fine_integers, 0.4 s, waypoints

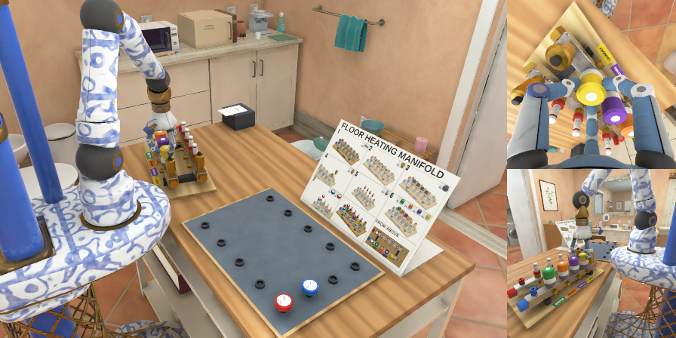R 317 236 133, 0 1 -100, -13 99 1, 37, tips 0 -26 145, 22 13 144, -23 14 145. Base. Camera -97 -944 801, 47 71 -52, 84 -54 1
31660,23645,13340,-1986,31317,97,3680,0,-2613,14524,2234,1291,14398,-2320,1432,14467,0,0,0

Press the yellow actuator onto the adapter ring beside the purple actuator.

31674,23655,13752,-2019,31373,86,2202,0,-810,13826,187,74,13455,-91,79,13413,3,18,0
